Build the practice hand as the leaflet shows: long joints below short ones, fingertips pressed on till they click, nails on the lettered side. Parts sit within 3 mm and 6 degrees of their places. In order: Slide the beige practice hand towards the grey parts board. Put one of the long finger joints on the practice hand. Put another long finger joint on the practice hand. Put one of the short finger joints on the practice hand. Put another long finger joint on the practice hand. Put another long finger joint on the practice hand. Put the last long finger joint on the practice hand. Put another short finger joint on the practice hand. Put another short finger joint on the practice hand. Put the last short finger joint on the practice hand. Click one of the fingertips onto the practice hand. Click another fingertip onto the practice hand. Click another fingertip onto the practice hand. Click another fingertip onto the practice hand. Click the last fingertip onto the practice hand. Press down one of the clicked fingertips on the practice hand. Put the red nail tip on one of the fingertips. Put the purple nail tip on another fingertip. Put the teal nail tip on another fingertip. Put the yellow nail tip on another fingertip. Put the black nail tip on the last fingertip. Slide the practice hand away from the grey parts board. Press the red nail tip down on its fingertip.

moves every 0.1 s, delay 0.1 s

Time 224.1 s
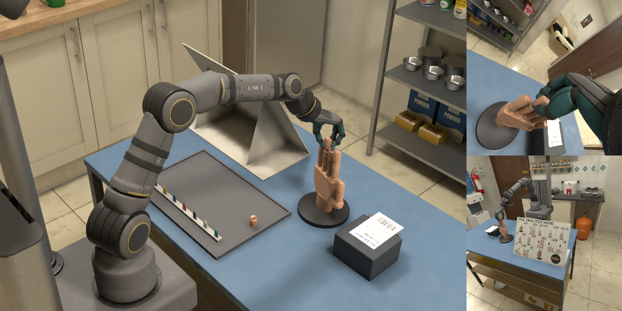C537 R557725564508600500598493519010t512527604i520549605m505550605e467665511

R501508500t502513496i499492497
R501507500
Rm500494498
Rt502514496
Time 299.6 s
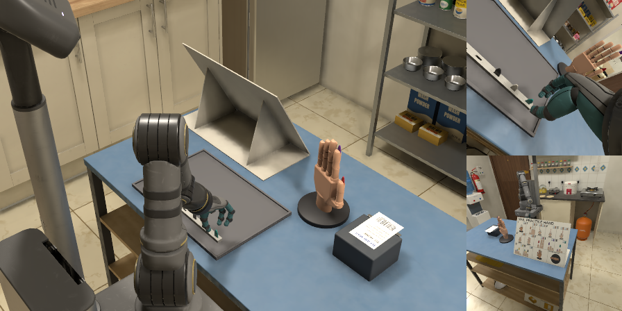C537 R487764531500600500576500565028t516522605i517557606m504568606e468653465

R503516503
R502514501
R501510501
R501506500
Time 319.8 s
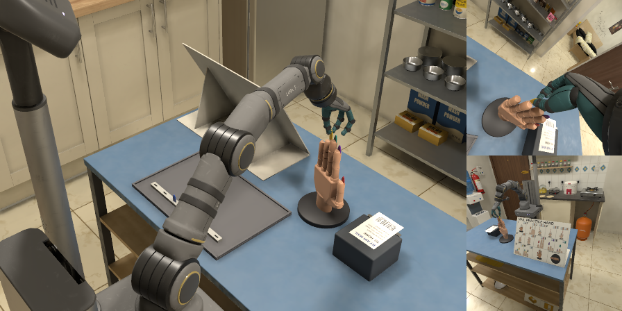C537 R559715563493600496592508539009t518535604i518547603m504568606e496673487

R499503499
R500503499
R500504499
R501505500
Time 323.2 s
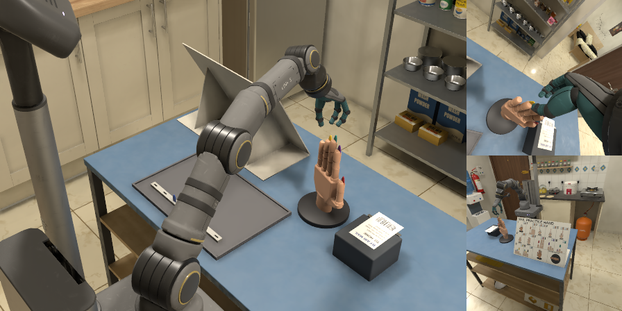C537 R554709564493600496591508541023t517526604i518557605m504568606e494672486

R442518505501495499500t500497500
R437528503501495499500t500497500
R435536500501494499500t500497500
R435540497501494499500
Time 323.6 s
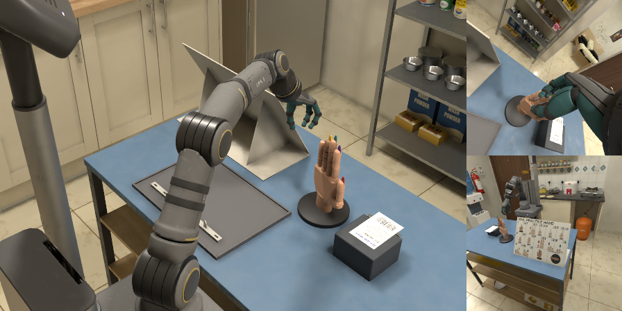C537 R536714566495600497589506546027t516523605i518557605m504568606e485664482

R437543493501494499500
R437544491501494499500
R439545488501494499500
R439546486501494500500
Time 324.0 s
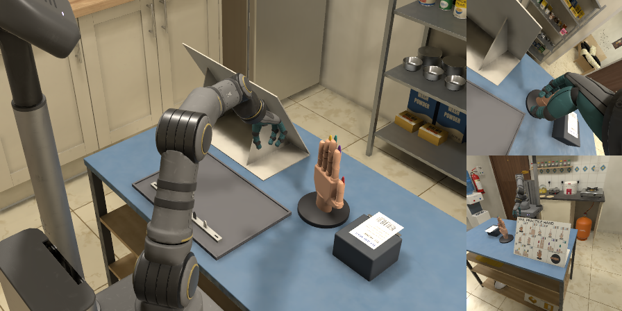C537 R516727564497600498586503552028t516521605i518557605m504568606e476658477

R440546483500494500500
R441546481500494500500
R441545479501494499500e485498497
R443545477501494499500
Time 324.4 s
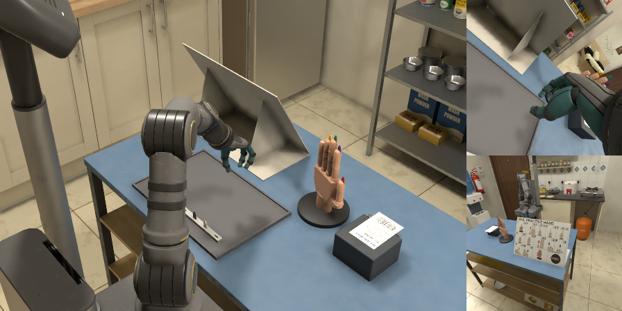C537 R497742559498600499582502557028t516521605i518557605m504568606e470656474

R446542475501494499500
R450539474501495499500
R458533475501495500500
R466527478500496500500
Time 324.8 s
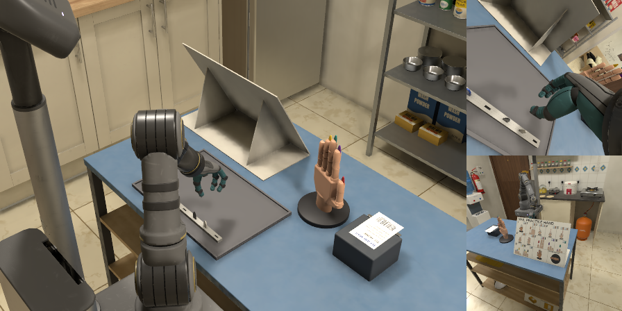C537 R480755552500600500579500562028t516521605i518557605m504568606e465656474

R476519483500497500500
R484513488
R491507493
hold
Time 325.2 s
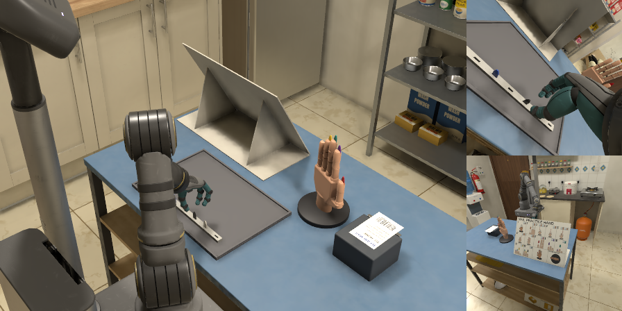C537 R472762547500600500577500564028t516521605i518557605m504568606e462657475

hold
hold
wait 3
R503501502
R504504505
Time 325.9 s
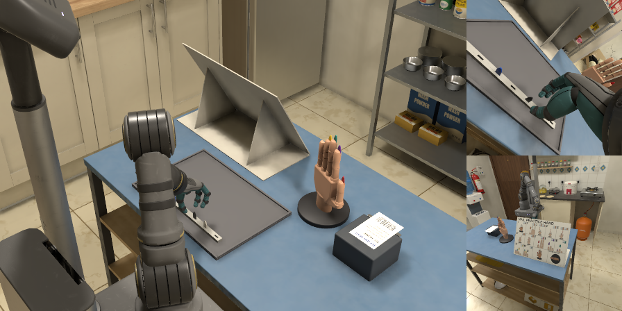C537 R471762546500600500576500564028t516521605i518557605m504568606e461657475

R506508507
R506512508
R505515506
R503516504
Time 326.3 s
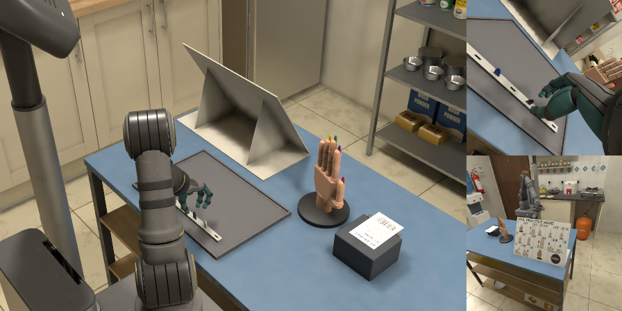C537 R472765548500600500577500564028t516521605i518557605m504568606e461658477

R502514501
R501510500
hold
hold
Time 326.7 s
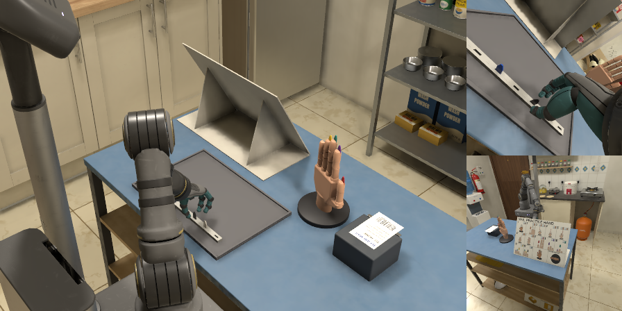C537 R473769549500600500576500564028t516521605i518557605m504568606e460661481

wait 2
Rt500502500i501498500
Rt500504500i501496499
hold
Rt500504500i500497499
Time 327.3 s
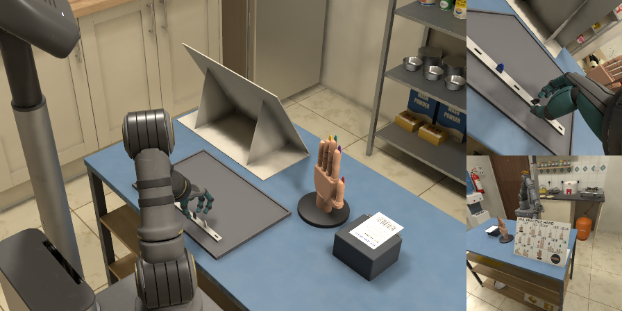C537 R473770549500600500576500564025t516524605i518554605m504568606e460661481

Rt501504500i500497499
Rt501505499i500497499
Rt501505499i500497499
Rt501505499
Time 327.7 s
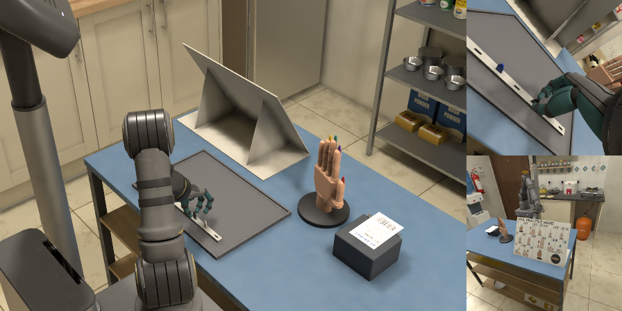C537 R473770549500600500576500564018t517528604i518551603m504568606e460661481

Ri500498500
Rt500504500i500498500
Rt500504500i500498500
Rt500504499i500497499
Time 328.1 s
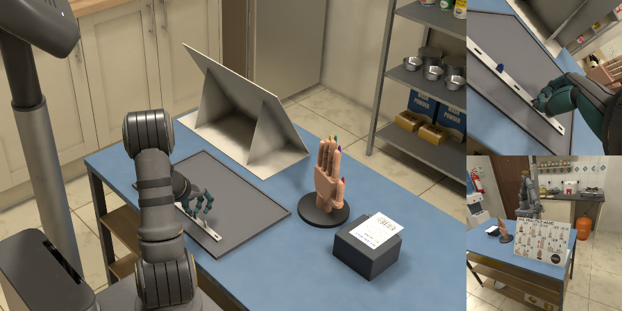C537 R473770549500600500576500564012t518533604i518548603m504568606e460661481

Rt501505499
Rt501505499i499497499
R501499500t501505499
R501495500i499497499
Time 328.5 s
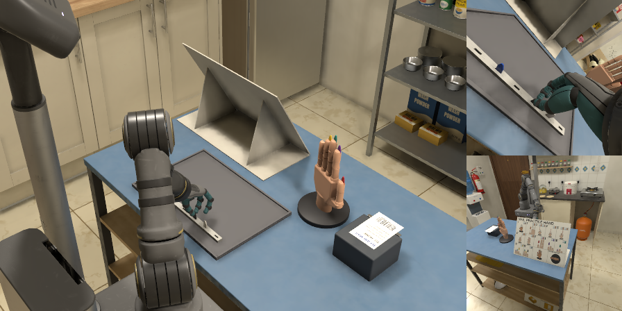C537 R473770549500600500576500564009t518536604i518548603m504568606e460661481

R501489500
R501478499t501503499
R502469500
R504466502
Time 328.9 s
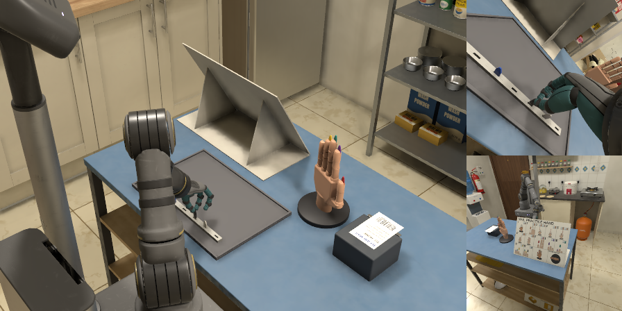C537 R473766549500600500577500564009t518536604i518548603m504568606e460660480

R508466506500501500500
R519465513500503500500
R530464520500504500500
R542462526500505500500
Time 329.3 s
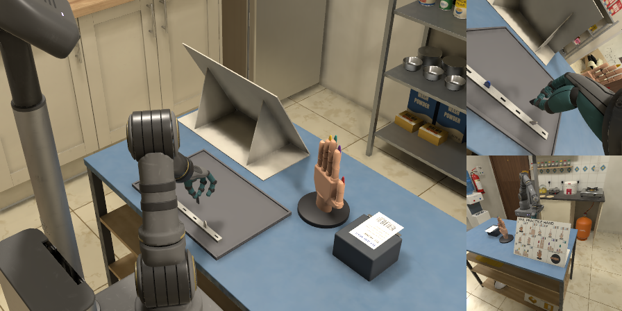C537 R476755552500600500578500563009t518536604i518548603m504568606e463656474

R551462529500506500500
R557462529500506500500
R561463528500507500500
R563463525500506500500
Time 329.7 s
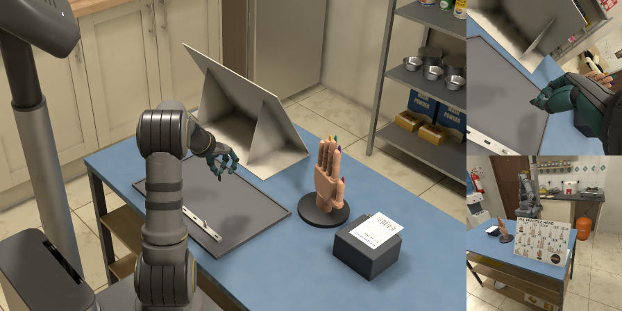C537 R491743561500600500581500558009t518536604i518548603m504568606e468657475

R565464522500507500500
R566464519501506500500
R567464516501506500500
R568465512501506500500
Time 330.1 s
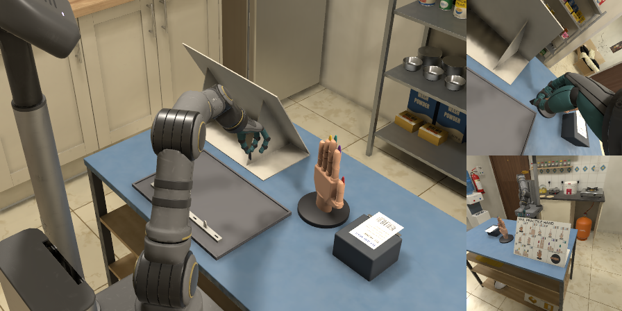C537 R511732568500600500585500552009t518536604i518548603m504568606e474659479

R569466509501506499500
R570467505500507499500
R570469502500507499500
R566473499500506500500
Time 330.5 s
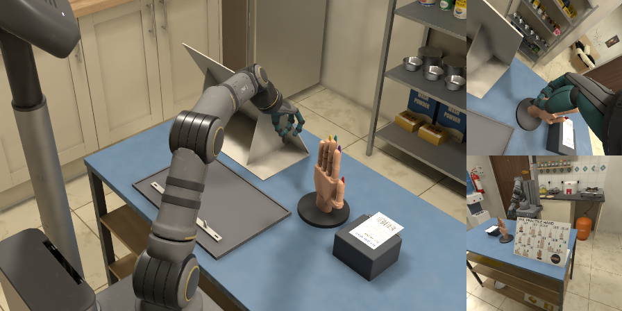C537 R533721571500600500589500546009t518536604i518548603m504568606e481664483

R560479496501505500500
R551487494501504500500
R540494493
R527501495500502499500
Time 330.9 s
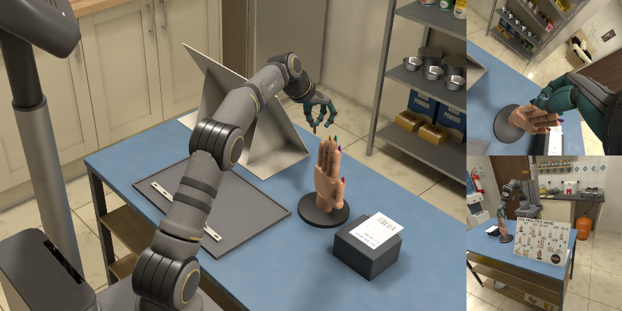C537 R551715570500600500591500541009t518536604i518548603m504568606e490671488

R515506496500502499500
R507506498
hold
hold
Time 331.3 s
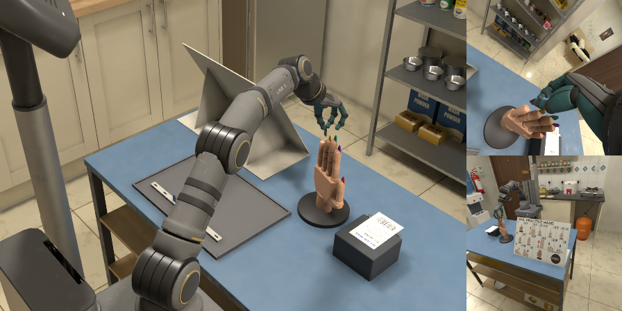C537 R556716569500600500592500539009t518536604i518548603m504568606e493674489

hold
hold
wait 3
R501503497500496502500
R501506496500492504500
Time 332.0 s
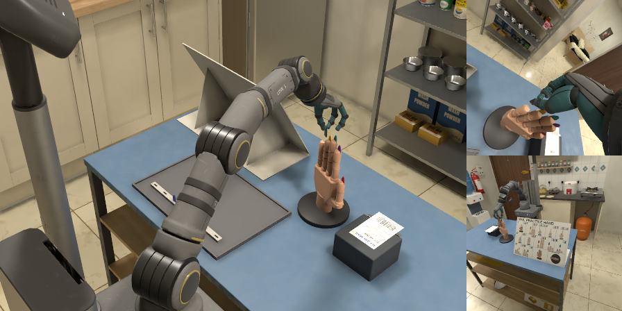C537 R556717569501600500592500539009t518536604i518548603m504568606e493674489

R501508495
R501508496500495502500
R500506498
R499505499500499501500
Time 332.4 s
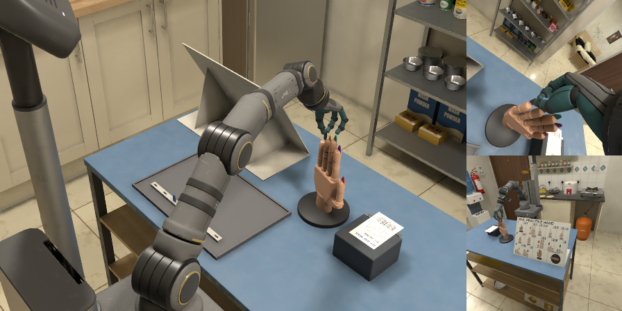C537 R556719568497600500589502546009t518536604i518548603m504568606e494673487

R499503499
R499503499
R500503499
R500504499
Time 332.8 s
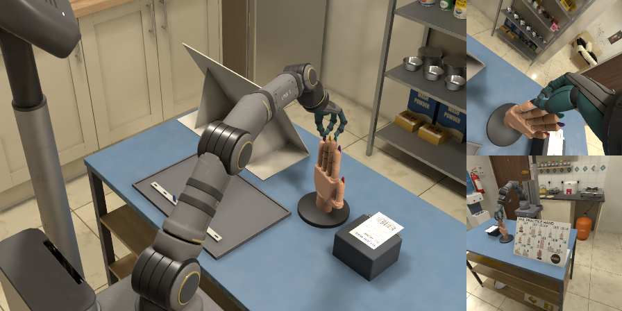C537 R556720568497600500589503546009t518536604i518548603m504568606e494673487

R501505499
R501506499
R501505499
R501504500
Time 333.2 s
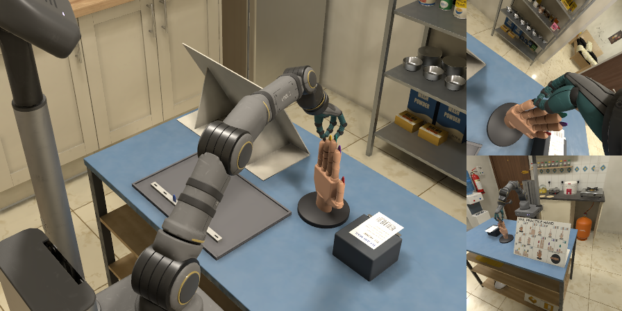C537 R556722568497600500589503546009t518536604i518548603m504568606e494673486

R501503500
hold
hold
hold
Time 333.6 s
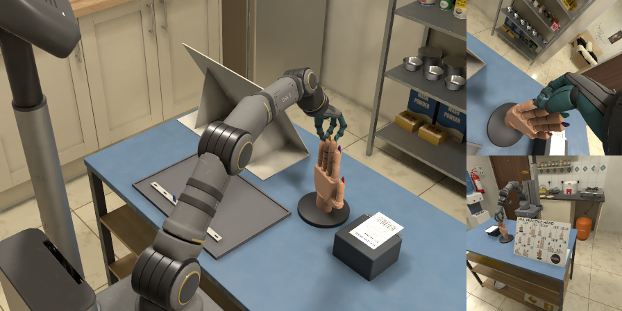C537 R556723568497600500589503546009t518536604i518548603m504568606e495673487

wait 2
Rt500496501i500502500
Rt502498500
hold
Rt501499500i499502500
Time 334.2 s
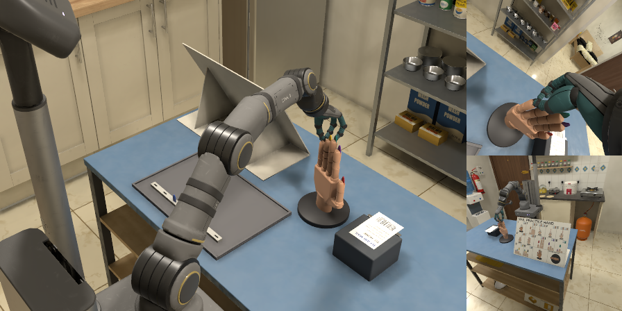C537 R556723568497600500589503546012t519534604i518549603m504568606e495673487

Rt499498500
Rt498498500i500503501
Ri501503501
Rt498498500i501503501
Rt499498500i500503501
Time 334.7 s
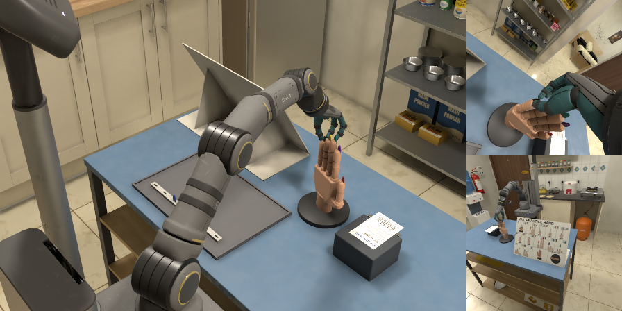C537 R556723568497600500589503546016t518532604i518553604m504568606e495673487

Rt499498500
Rt499497500i500502501
Ri500502501
Rt500496500
Rt500496501
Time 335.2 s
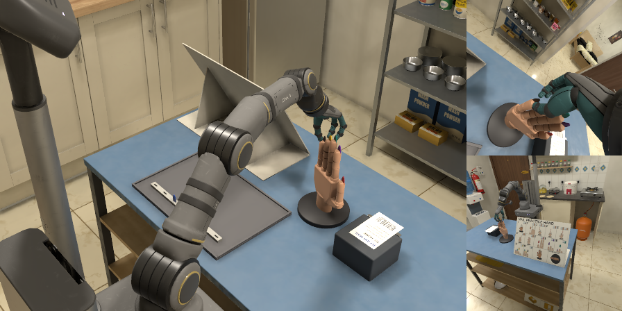C537 R556723568497600500589503546021t517529604i518556605m504568606e495673487

R500499499t496490501i502504500m502493500
R500495499t496486501i502509500m502498500
R500489499t496482500i502514500m501505500
R500481499499497498500t498481500i501517500m500513500
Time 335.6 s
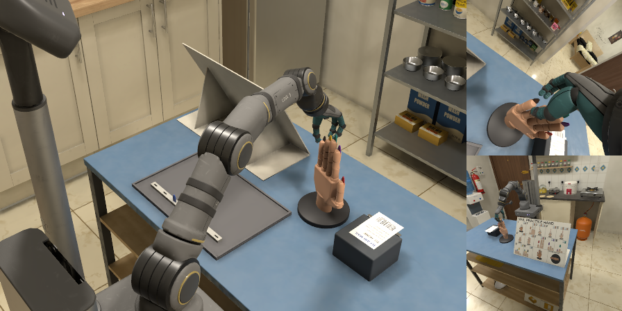C537 R556723568497600500589503546033t514518605i519562606m505565606e494673487

R500475500498493495500t499484499i501515499m500514499
R498473500497487491500
R496474501497482489500m500504500
R494477501497481488500i500501500
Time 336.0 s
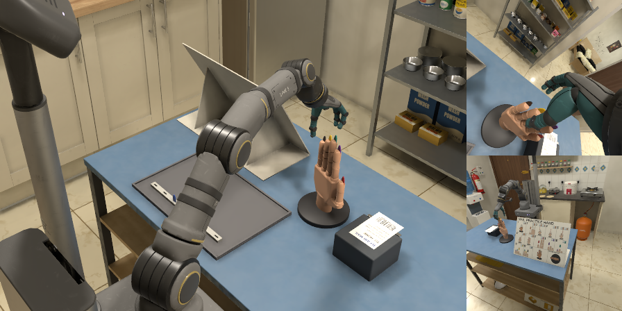C537 R555715568503600498584499553066t512500604i520579605m505579605e494671486

R493482501497483489500
R491488502497485491500
R489493503498487492500
R488498503498487492500
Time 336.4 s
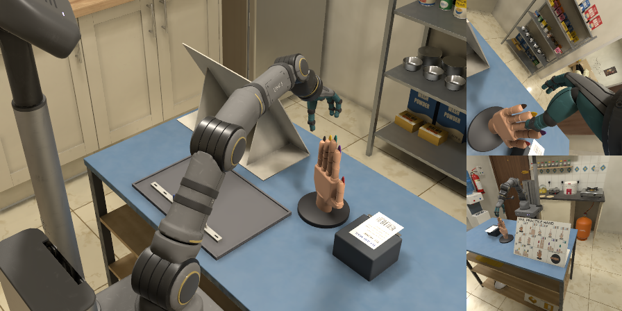C537 R553710569515599496573492568068t512499604i520579605m505579606e491667483

R487502503498486492500
R485508502497483489500
R483514502496480487500
R482520501496476485500
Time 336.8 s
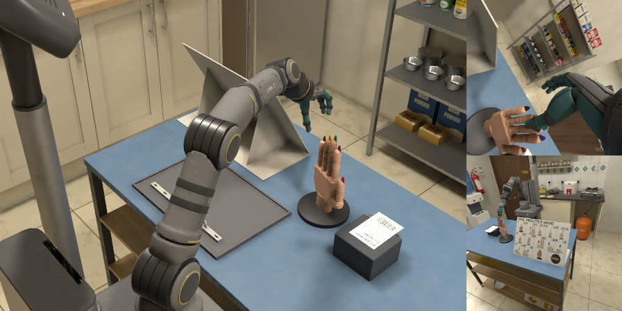C537 R549711570526597496559487579068t512499604i520579605m505579606e489664480

R482525501495473483500
R483529499495470482500
R484531497494469481500
R487532496495469480500
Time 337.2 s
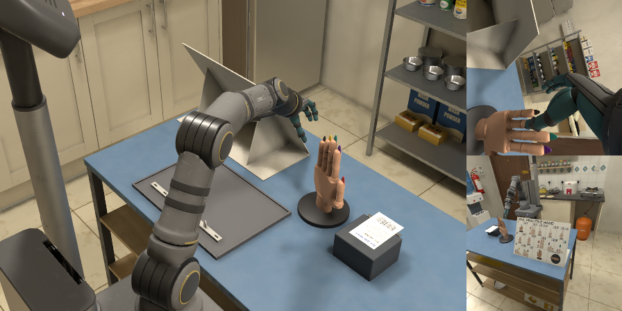C537 R544719571544590502531483594068t512499604i520579605m505579606e485660476

R488533495495469480500
R490534493494469481500
R491535492494468481500
R494535490494468481500
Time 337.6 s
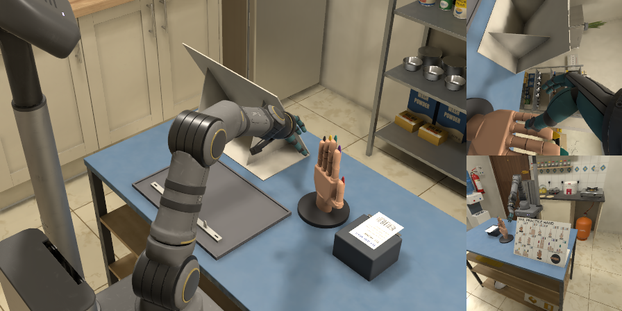C537 R541729570560579514494486599068t512499604i520579605m505579606e482659476

R496535489494469481500
R499540485495474484500
R503546482497480488500
R508551478498488492500
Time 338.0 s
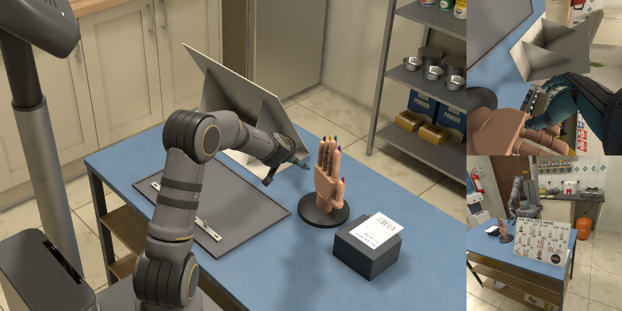C537 R540740567567568530462497592068t512499604i520579605m505579606e480661480

R512551475
R515545475
R516536477e510517516
R514526481e508514512
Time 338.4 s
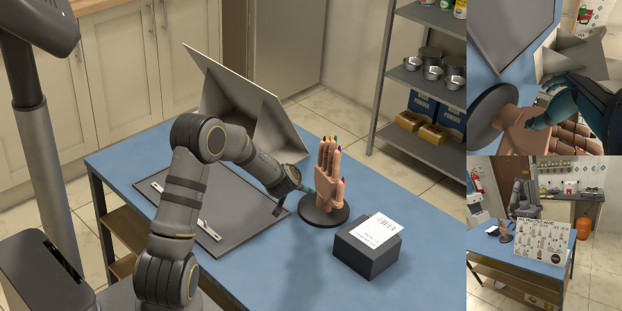C537 R544756560568564535455500589068t512499604i520579605m505579606e482666486

R510517486
R506509492
hold
hold
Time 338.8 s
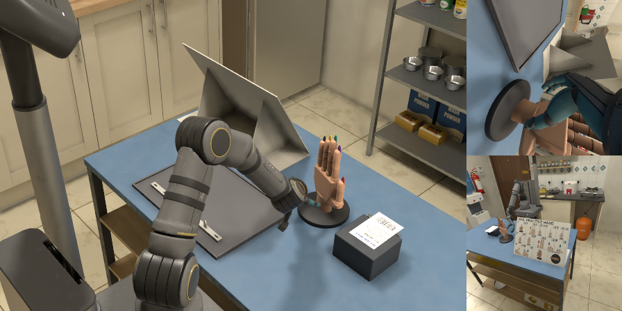C537 R547761556568564535455500589068t512499604i520579605m505579606e484670489

hold
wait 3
R504504502t500503500i500499500
R508509504t501509501i499495501m500497500
R513514506t500503500i500497500m500498499
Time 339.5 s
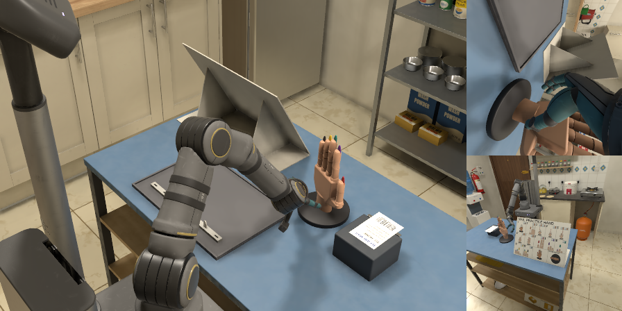C537 R547761556568564535455500589067t512499604i520579605m505579606e485670490

R517516508t500507500i500496500m500497499
R518517508t500498500i500500499m500499500
R518517508i500501500
R515515507
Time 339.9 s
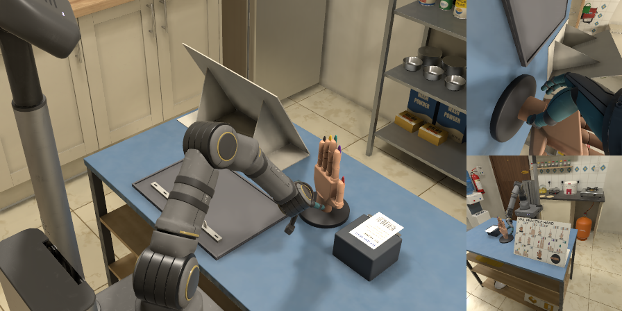C537 R552766558568564535455500589057t513506605i520575605m505576605e488676493

R512512506
R509508504
R507505503
hold
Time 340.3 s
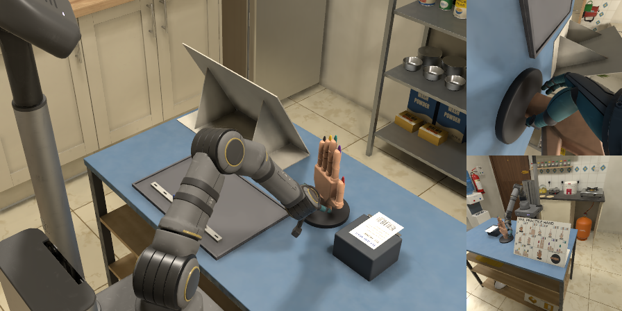C537 R556770560568564535455500589061t513503605i520577605m505577605e491681495

hold
hold
hold
Rt500504500i501495500m500495500
hold
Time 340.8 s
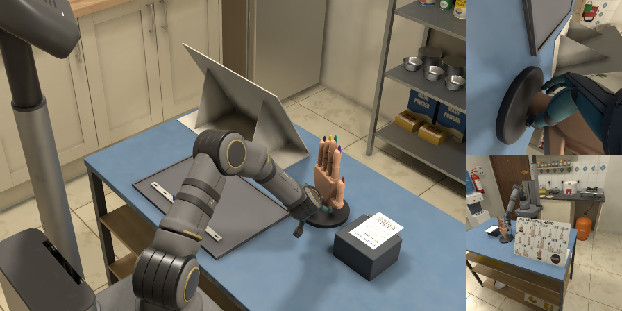C537 R556771561568564535454500589061t513503605i520577605m505576605e492681495

Rm500495500
Rt500499500i500494500m500495500
Rm500495500
Rm500495500
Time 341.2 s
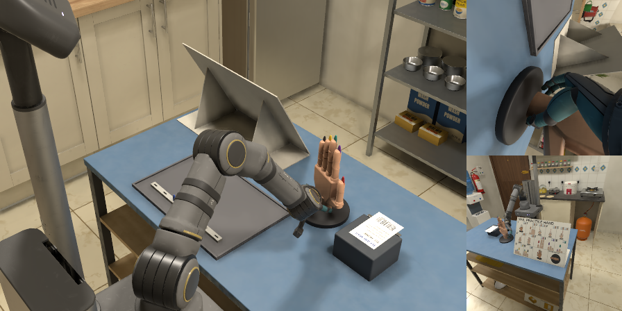C537 R556771561568564535454499589057t513504605i520576605m505570605e492682495

Ri501493501m500501500
Rm500501500
hold
Ri500495500
R502502498499500500500i500496500
hold
Ri501495500
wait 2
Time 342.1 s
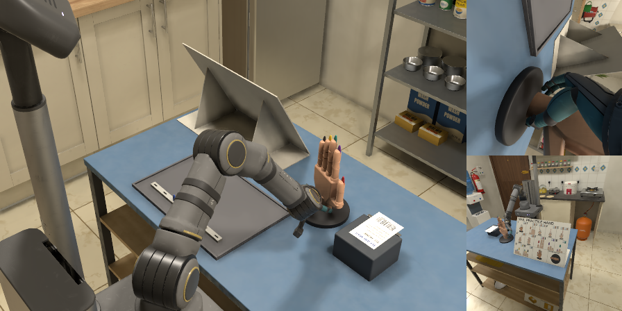C537 R556771561568564535454499589057t513503605i519575605m505570605e492682495

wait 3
Rt500507500m500496499
Rt500516499i500491500m500492498
Rt501523498i500487500m500489498
hold
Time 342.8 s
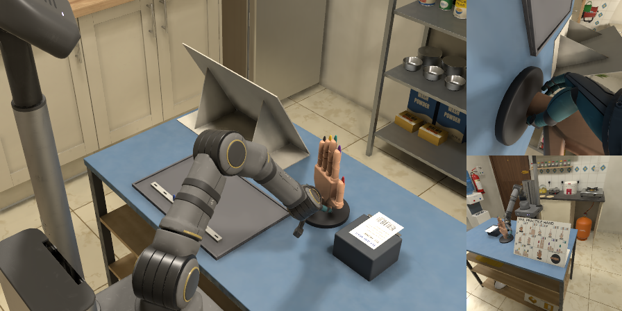C537 R556771561568564535454499589054t513506605i519575605m505569605e492682495

Rt501522497i500486499m500487497
Rt501522497m499485497
Rt501523497m499484497
Ri501494500
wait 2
R502502500
R503502501
hold
R504502502
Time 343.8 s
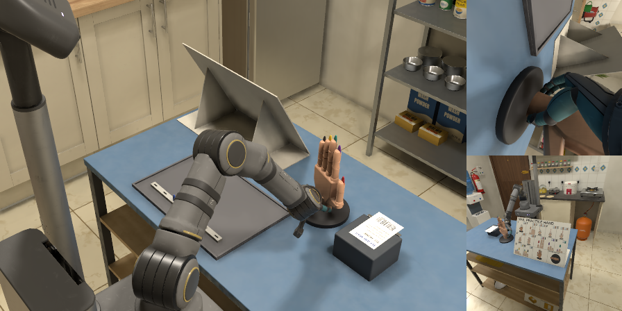C537 R556771561568564535454500589048t513507605i519567605m505569605e492682495

Rt500523496
R505502503
R506502503
R506502504
R507502504
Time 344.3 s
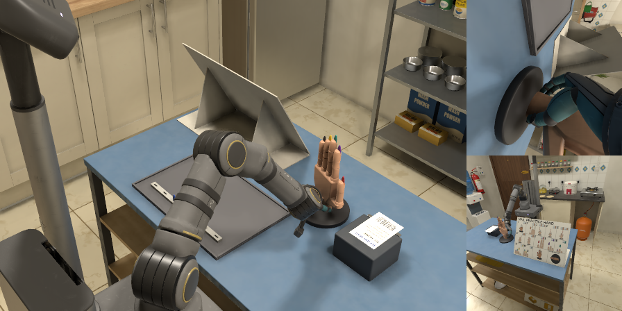C537 R556771561568565535454500589049t514506604i519567605m505568605e492682495

R508502505t498524497
R508502506
R509502506
R509502507
